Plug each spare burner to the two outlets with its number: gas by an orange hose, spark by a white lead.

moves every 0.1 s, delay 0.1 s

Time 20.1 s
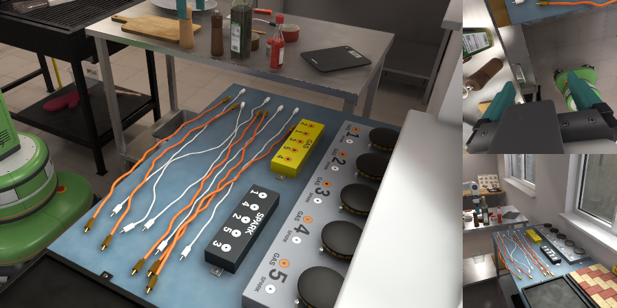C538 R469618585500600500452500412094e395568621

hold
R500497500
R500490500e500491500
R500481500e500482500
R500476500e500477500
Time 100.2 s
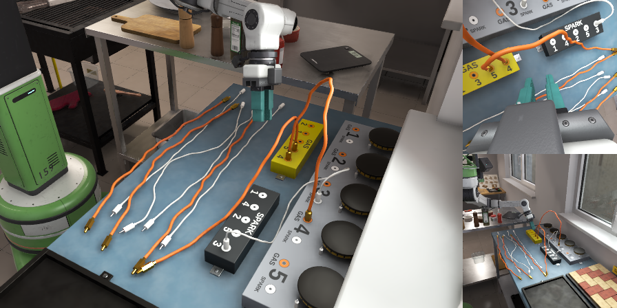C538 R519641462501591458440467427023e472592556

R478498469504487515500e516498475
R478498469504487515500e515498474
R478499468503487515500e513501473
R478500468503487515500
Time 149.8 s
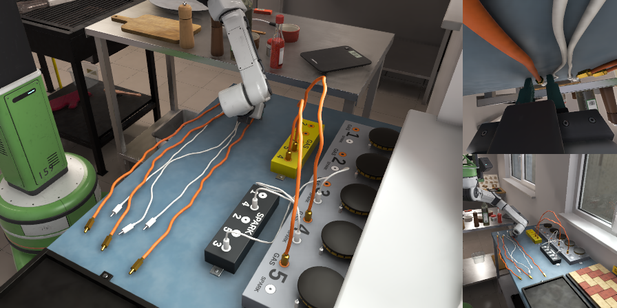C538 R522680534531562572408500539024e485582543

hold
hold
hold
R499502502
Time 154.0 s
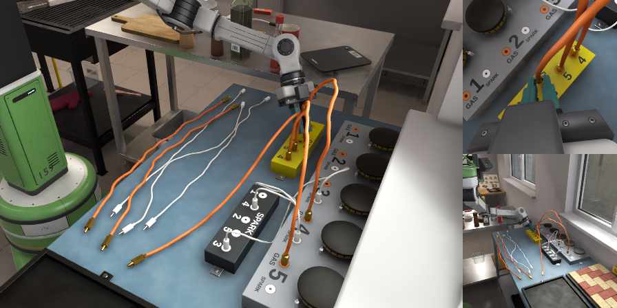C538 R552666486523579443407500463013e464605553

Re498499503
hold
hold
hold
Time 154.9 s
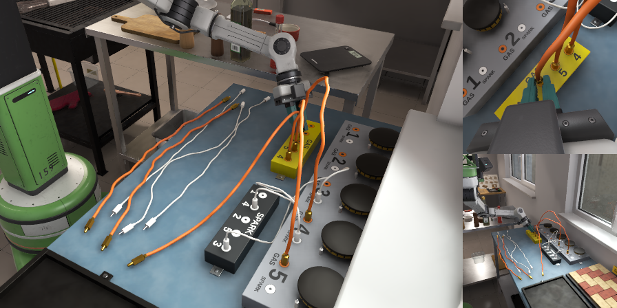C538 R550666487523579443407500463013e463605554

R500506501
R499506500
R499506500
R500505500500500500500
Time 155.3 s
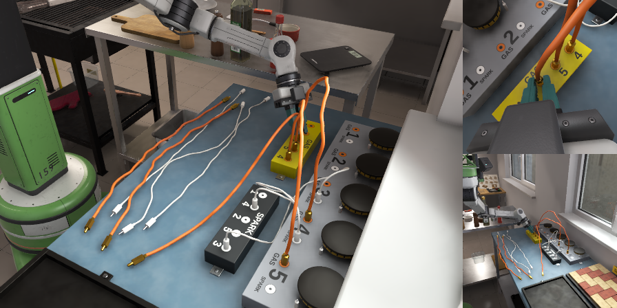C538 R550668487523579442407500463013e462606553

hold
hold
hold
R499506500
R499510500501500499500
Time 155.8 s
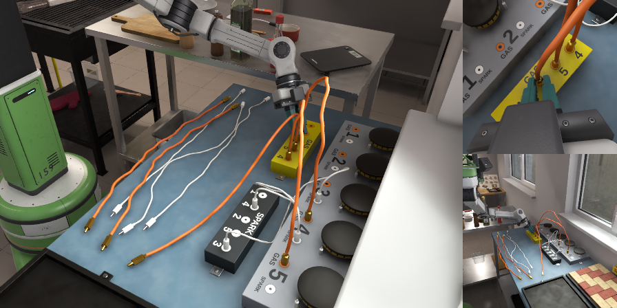C538 R550669487523578442407499463013e462607553

R499513500
R499515500
R499517500
R499516500
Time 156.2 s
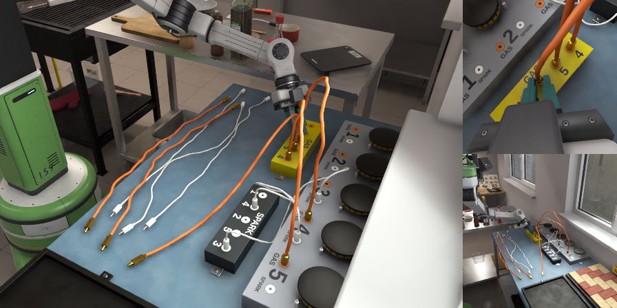C538 R550670487524577441407501463014e461608552

hold
hold
R498515500504500501500
hold
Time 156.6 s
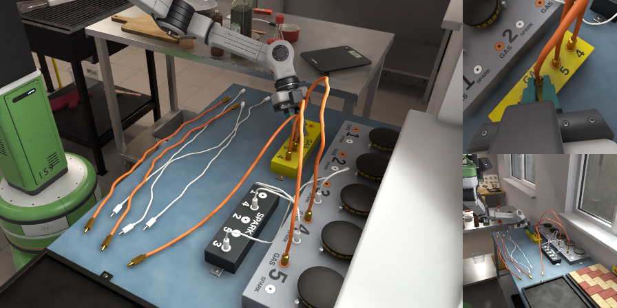C538 R550671487524576440407501463013e461609552

hold
R499506500
R500499500504500503500e507491503
R500498500
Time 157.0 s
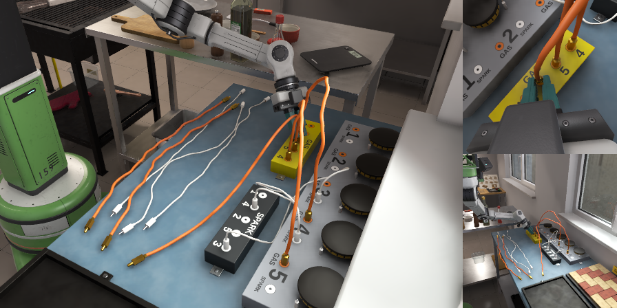C538 R550671487525577441407501463013e461609552

hold
hold
hold
hold
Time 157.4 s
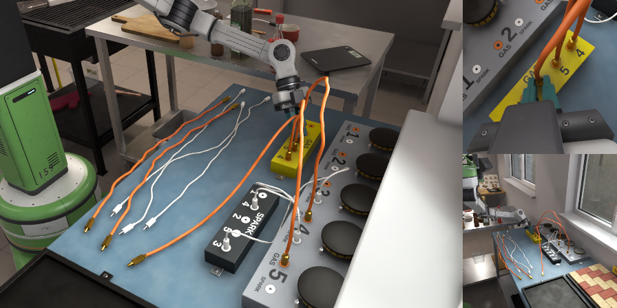C538 R550671487523579443407500463013e462607553

hold
R500498501499500500510
hold
hold
hold
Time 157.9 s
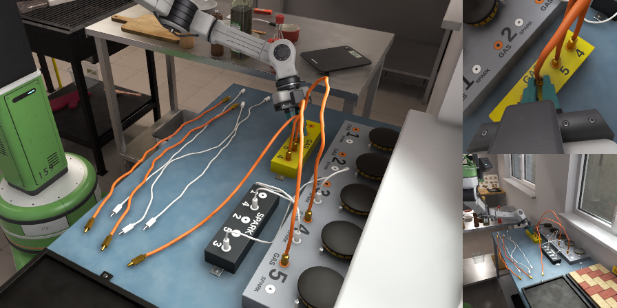C538 R550671487522579442407500463014e462607553

hold
hold
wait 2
R497489504
R493477508501499501500
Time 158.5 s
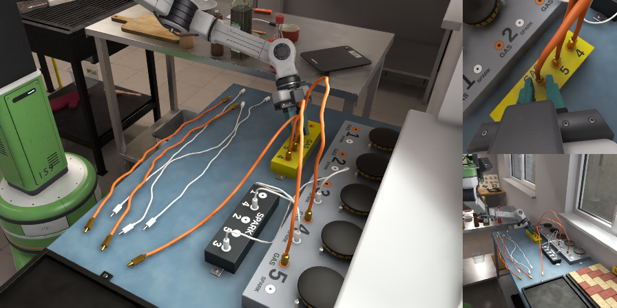C538 R550670487523578442407500463023e462607553

R488465509501497503500
R483461505502495507500e498480524
R479462498503492511500e503476521
R476467491504489514500e507476515
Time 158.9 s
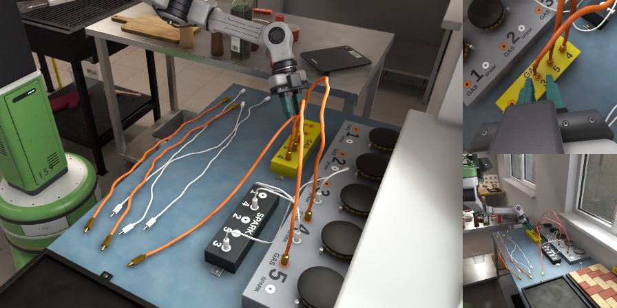C538 R545658490521580445409496459023e460602561

R473473483504488515500e510479508
R472478477504488515500e513482502
R472483473503488515500e515485496
R472487471503487516500
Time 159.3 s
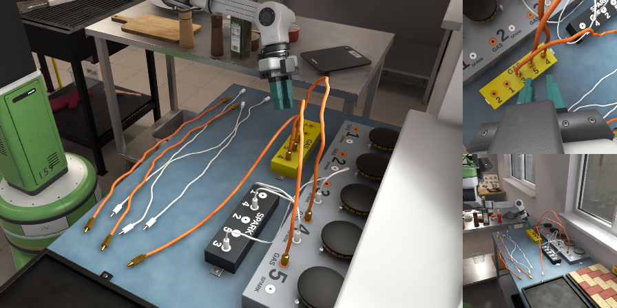C538 R535646484513587452419482444023e464593565

R472490469504487516500
R473492468504488515500
R474494467504488515500
R474496467504488515500e518497479
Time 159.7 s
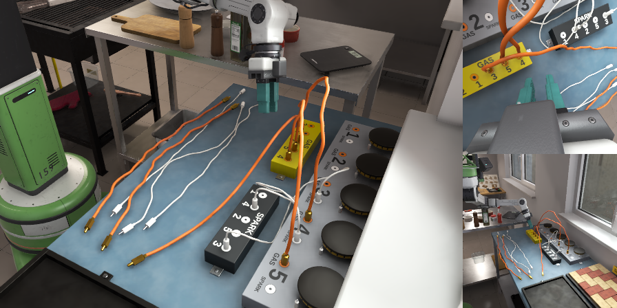C538 R523641471502591458436469429023e471589560

R474498466504488515500e518498477
R474499466504487515500e516500475
R475499465504487515500e514503473
R475500466503488515500e512505472
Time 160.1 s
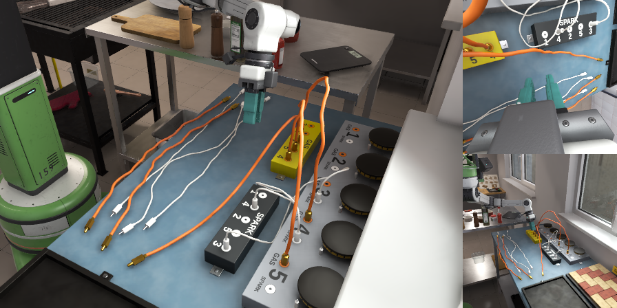C538 R513640457489592463458462418023e478589551

R475501466503488515500e511506472
R474501466504488515500e509506472
R474502465504487515500e507508471
R475503466504487515500e505510471
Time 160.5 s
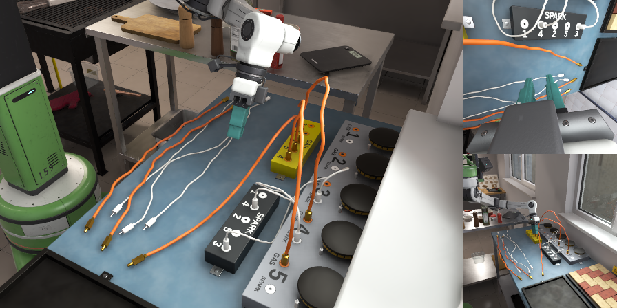C538 R502641443476590465482460410023e483591539

R475505467504488515500e503511472
R474507467503488515500e500512473
R474509467503488515500
R475510468504487515500
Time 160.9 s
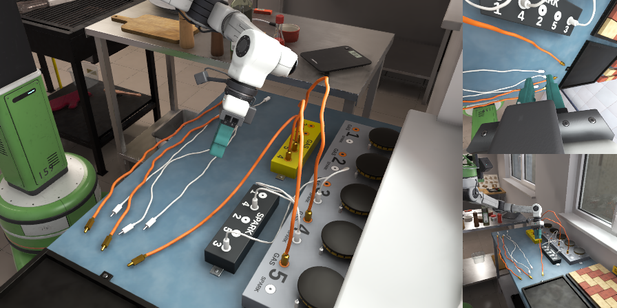C538 R492643429463586464507464407023e484595527

R476513468504487514500
R476515469503488514500
R475519471503488515500e490517478
R476521473504487515500
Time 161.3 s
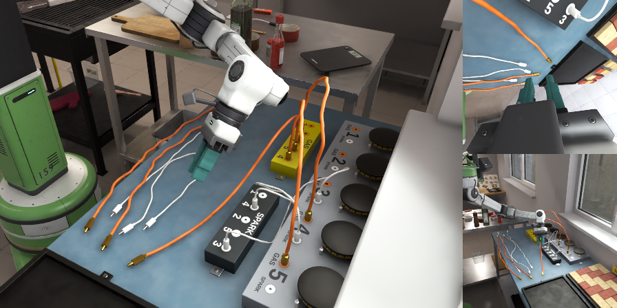C538 R481648415452579461530473408023e482602516

R478524475504487515500
R479527476504488514500
R481530479503488514500
R483531483503488513500
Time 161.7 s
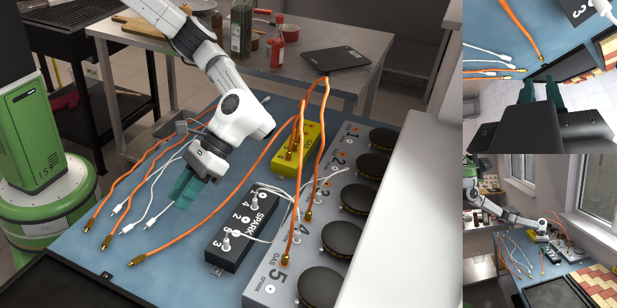C538 R472658404443570456550488415023e476609507

R487527488503491511500
R491520492502494507500
R495511496
hold
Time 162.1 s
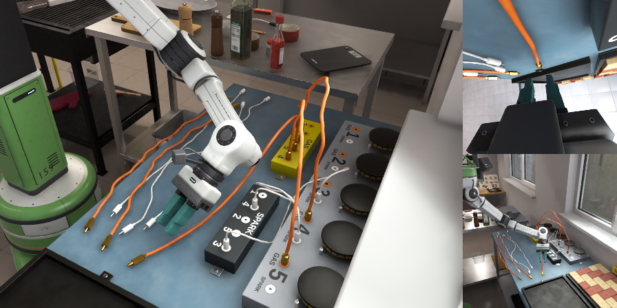C538 R467668399439562452562499421023e469616501

hold
hold
R487507492500499500500
R475514484499498500500e491508493
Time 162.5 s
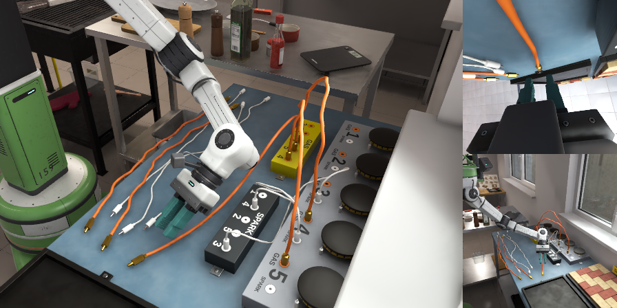C538 R466670398439562451563500422023e469617501

R471517481
R479515483500499500500
R485514487
R491512492
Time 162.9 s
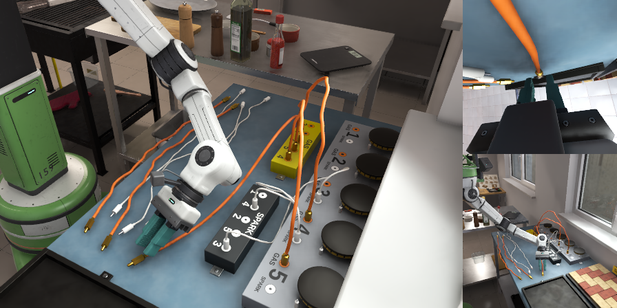C538 R455677391439561449564500423023e465620497

R496508497
R498505499
hold
hold
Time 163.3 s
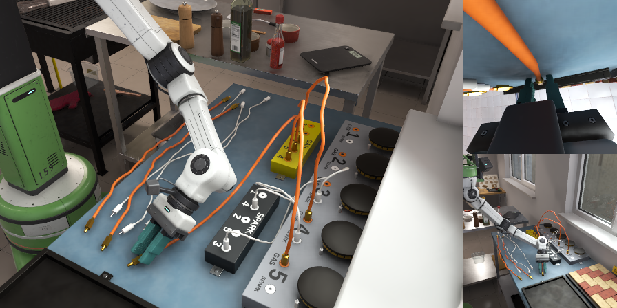C538 R454680389440561449564500424023e463621494

R500500500500500500477
hold
hold
hold
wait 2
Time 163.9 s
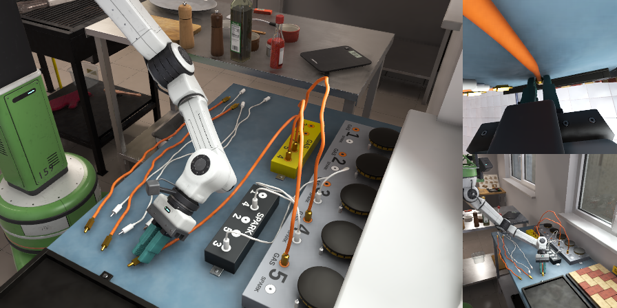C538 R454680389440561449565500424014e463621494

hold
hold
R499497500
R499493500500500499500
R500483501502500497500
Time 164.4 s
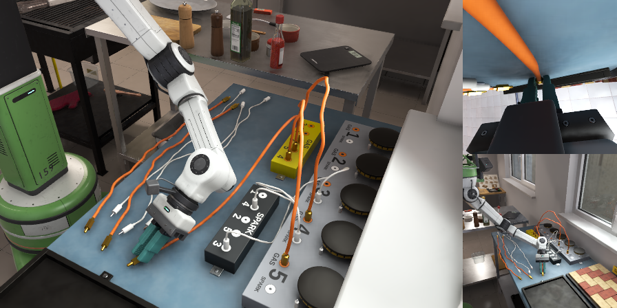C538 R453680389440561449564500423013e463621494

R502474501505500494500
R503465502509501490500e528475505
R504461504512501487500e535466500
R506459507513501485500e537460496
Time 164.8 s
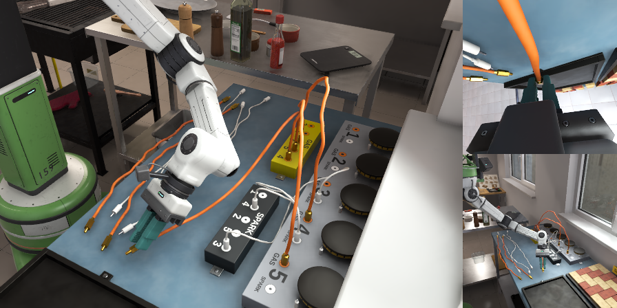C538 R454668390447572456564500423013e469616496

R508459510513502484500e534457493
R513460515513502484500e531455492
R518462519513502485500e527455493
R523469524513502485500e523458497
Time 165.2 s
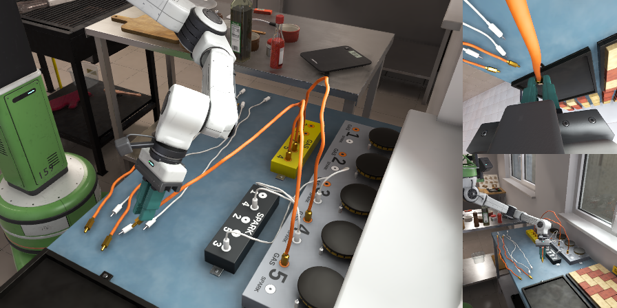C538 R459652395465589471563500422013e484598494

R528475529512503484500e520460501
R532484534512503484500e517464506
R536491538512503484500
R539497538512503484500
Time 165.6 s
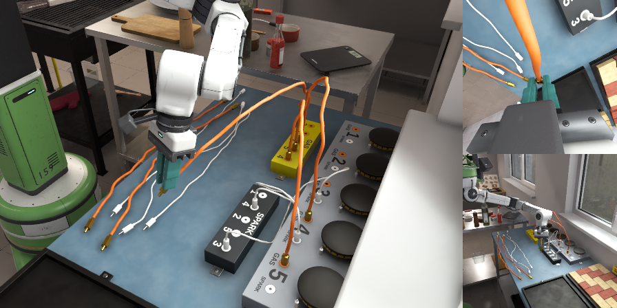C538 R471643408486598489559499420013e492582495

R543499538512504484500e509474510
R547500536512505484500e508474508
R551500534511505483500e507475509
R554500530510505484500e506477509
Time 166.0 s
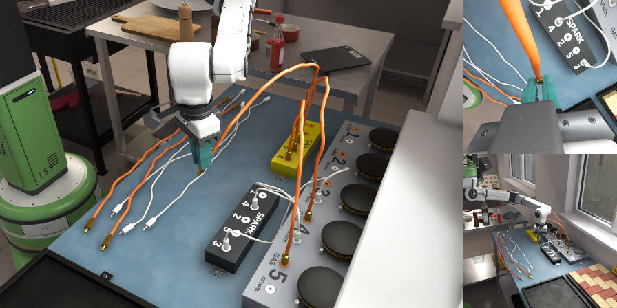C538 R489643423509599505554500416013e496571500

R556499527509506485500e504481506
R557499524508506486500e503484506
R557500522507506487500e503485507
R558500519506507488500e502489505
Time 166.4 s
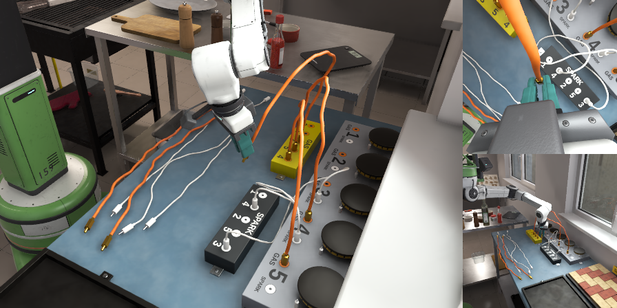C538 R513643434530594516547500412013e498563503

R559500517505507488500e501492505
R559500516504507489500e501493503
R558504515504508491500e501496502
R557509514503508492500
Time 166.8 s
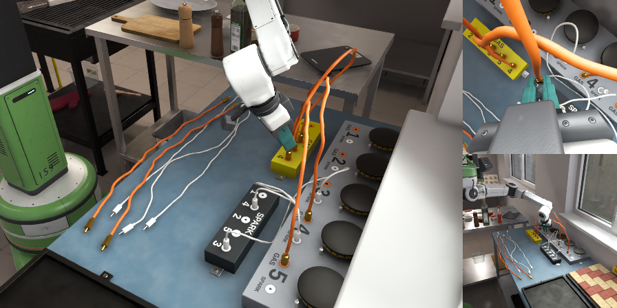C538 R537643442546587519538500407013e499559505

R555514513502508492500
R547525512501509493500
R538533509501509495500
R524535505501507496500e495522492
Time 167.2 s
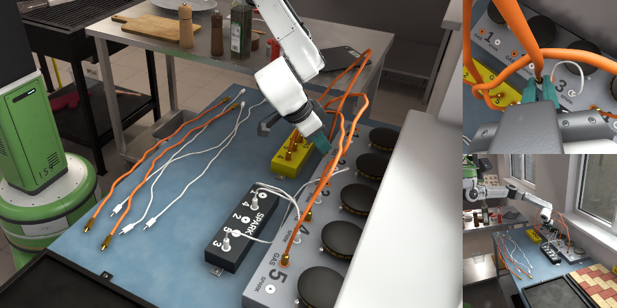C538 R557649447556581516528500404013e498563506

R511533502500505497500e495519491
R502528499e495516493
R498522496e496514492
R494512491
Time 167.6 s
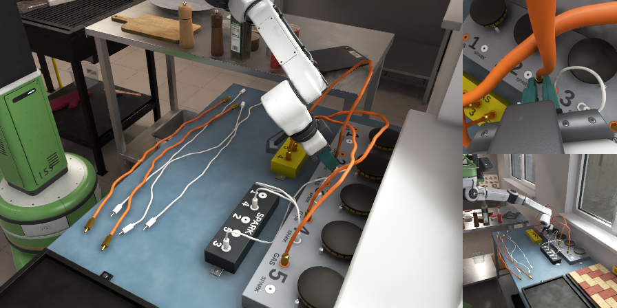C538 R564664448560579513521500402013e496571502

R491505488
R491500487
R492499488
R495499492
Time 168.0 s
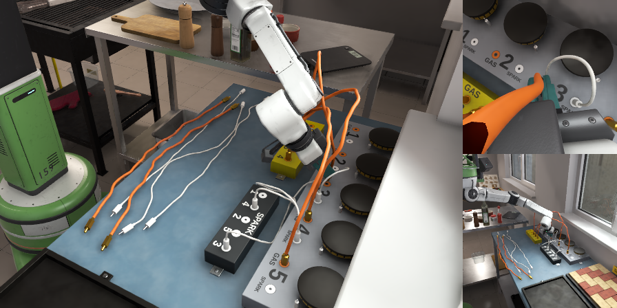C538 R561666443560579513521500402013e495574499

hold
hold
hold
hold
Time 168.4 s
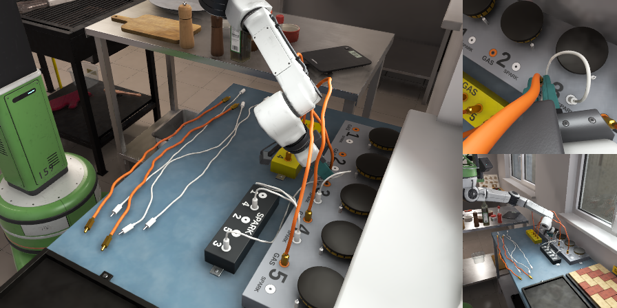C538 R560666442560579513521500402013e495574497

hold
hold
hold
hold
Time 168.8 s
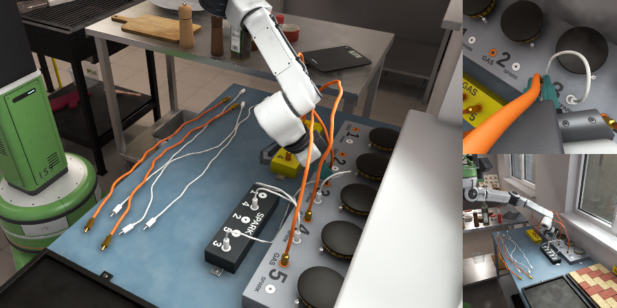C538 R560666442560579513521500402013e495574497

hold
hold
R499500499
R498500498
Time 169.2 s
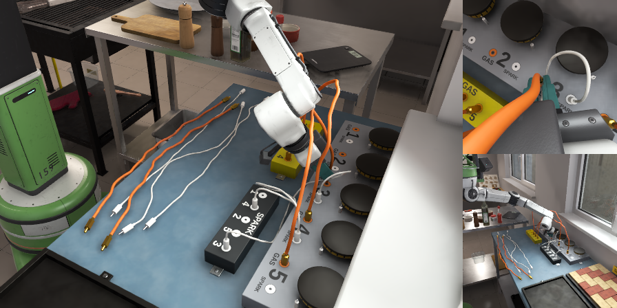C538 R560666442560579513521500402013e495574497

R499502499
R499504500
R500506500
R499506500
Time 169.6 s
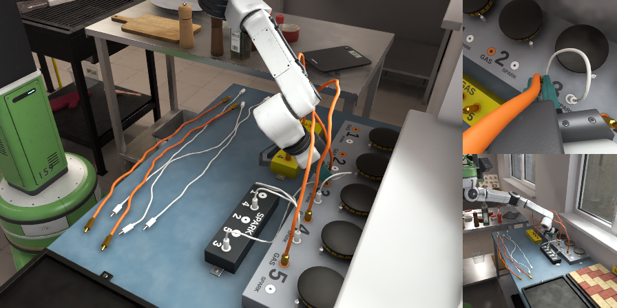C538 R560667441560579513521500402013e495575497

R499505500
hold
hold
R498505500500500500500
